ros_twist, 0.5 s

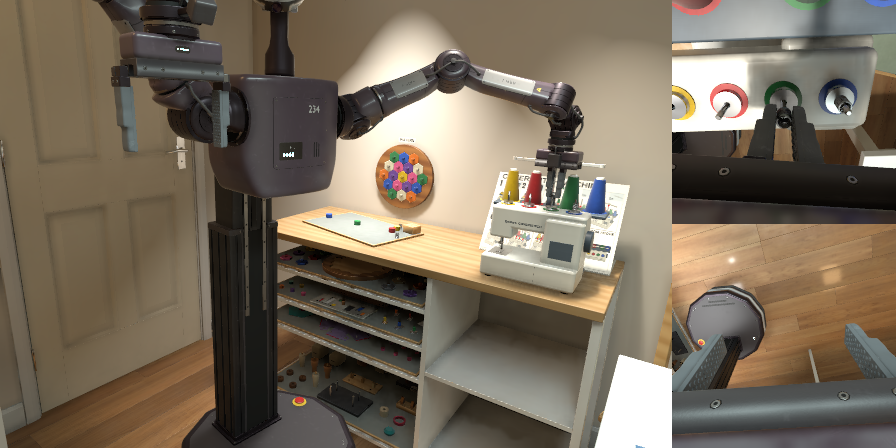R 399 -433 1201, 0 0 -100, 0 -100 0, 110. L 492 635 1024, 0 0 -100, 100 2 0, 13. Base. Camera 959 -711 1251, -68 69 -25, 71 71 3

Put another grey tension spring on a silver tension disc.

right_twist: {linear: {x: 0.000, y: 0.000, z: 0.000}, angular: {x: 0.00, y: 0.00, z: 0.00}}
right_gripper: {position: 0.110}
left_twist: {linear: {x: 0.000, y: 0.000, z: -0.040}, angular: {x: 0.00, y: 0.00, z: 0.00}}
left_gripper: {position: 0.011}
cmd_vel: {linear: {x: 0.000, y: 0.000}, angular: {z: 0.000}}
